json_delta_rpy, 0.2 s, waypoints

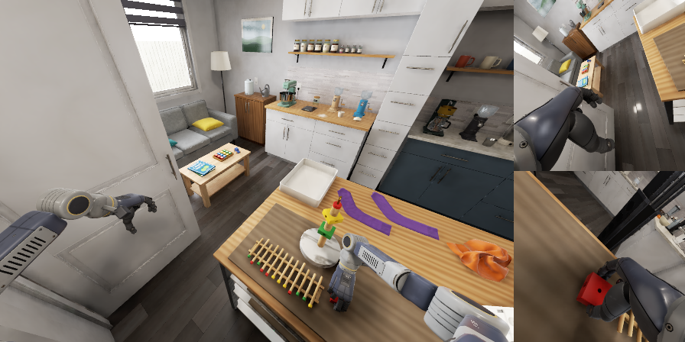R 355 -326 904, 0 0 -100, -89 46 0, 53, tips 15 12 124, 24 80 125, 7 79 125, -10 40 65, -21 39 58. L 496 401 1212, 2 3 -100, -98 20 -1, 74, tips 15 -2 124, 24 -91 125, 7 -91 126, -10 -40 66, -21 -39 60. Base. Head 0 37. Camera 121 1 1712, 79 0 -61, 0 -100 0

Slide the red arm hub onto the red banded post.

{"right": {"position": {"x": 2.2, "y": 0.3, "z": 26.2}, "rotation": {"roll": 0.0, "pitch": 0.0, "yaw": -0.8}, "grip": 0.38, "thumb": {"thumb_x": 0.9, "thumb_y": 17.9, "thumb_z": -2.0}, "index": {"index_x": -0.9, "index_y": -9.0, "index_z": -0.9}, "middle": {"middle_x": -0.5, "middle_y": -10.0, "middle_z": -1.9}, "ring": {"ring_x": 0.0, "ring_y": 0.0, "ring_z": -2.9}, "little": {"little_x": 0.6, "little_y": 0.0, "little_z": -1.4}}, "left": {"position": {"x": -0.3, "y": 0.0, "z": 0.2}, "thumb": {"thumb_x": 0.1, "thumb_y": 0.3, "thumb_z": 0.0}, "index": {"index_x": 0.0, "index_y": -0.2, "index_z": 0.0}, "middle": {"middle_x": 0.0, "middle_y": -0.2, "middle_z": 0.0}, "ring": {"ring_x": 0.0, "ring_y": 0.1, "ring_z": 0.0}, "little": {"little_x": -0.2, "little_y": 0.0, "little_z": -0.3}}}
